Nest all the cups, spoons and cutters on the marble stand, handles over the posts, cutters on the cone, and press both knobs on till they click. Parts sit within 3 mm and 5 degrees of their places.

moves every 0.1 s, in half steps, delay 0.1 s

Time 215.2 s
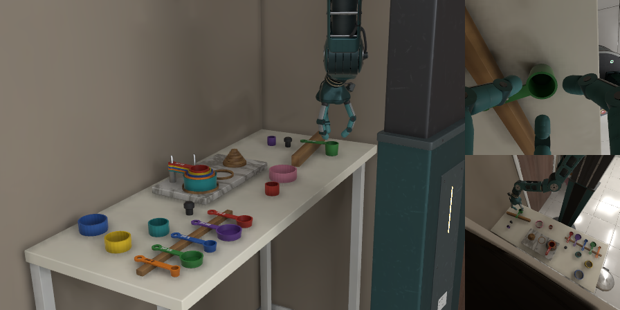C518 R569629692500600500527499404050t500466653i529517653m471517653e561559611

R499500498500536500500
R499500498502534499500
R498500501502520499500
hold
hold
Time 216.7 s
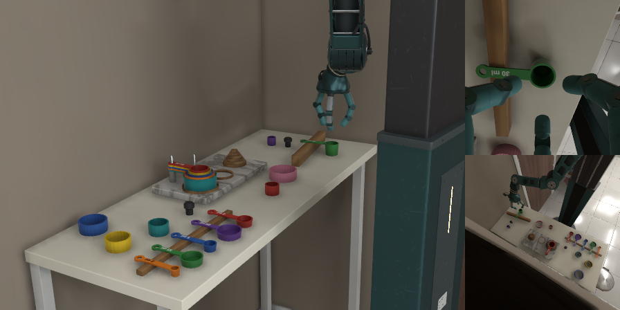C518 R569622692500600500570500429050t500466653i529517653m471517653e564557616

R500478500500426500500
R501478502500426500500
R500478500497426499500
R500476500497428499500
R500474500500430500500
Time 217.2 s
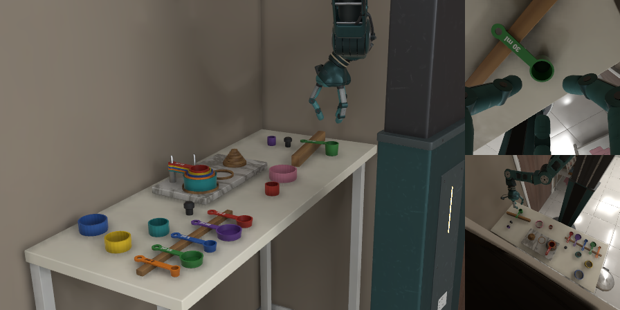C518 R569616691500600500599500490050t500466653i529517653m471517653e568550627

R500478500500444500500
R498482501498460501500
R500488500498478501500
hold
hold
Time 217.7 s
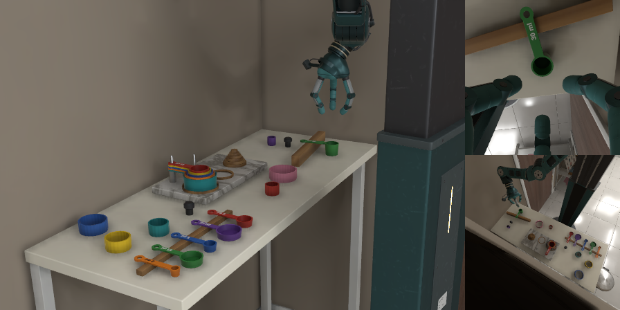C518 R569611692499600500594500535050t500466653i529517653m471517653e569543635

hold
R500504500
R498516501e498516501
R498534501e499536498
R499548498e499546498
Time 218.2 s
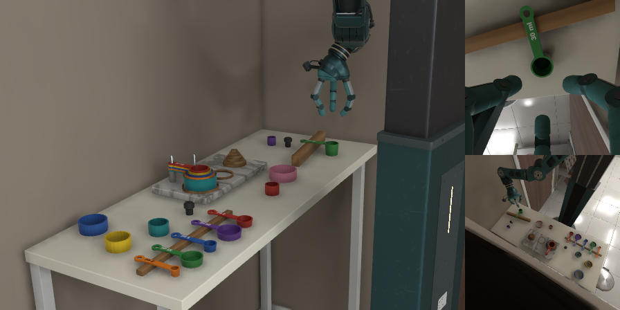C518 R569614692500600500594500535050t500466653i529517653m471517653e569544635

R500554500e500542500
R500548500e500540500
R500542500e500540500
R500538500e500540500
R500532500e499542498
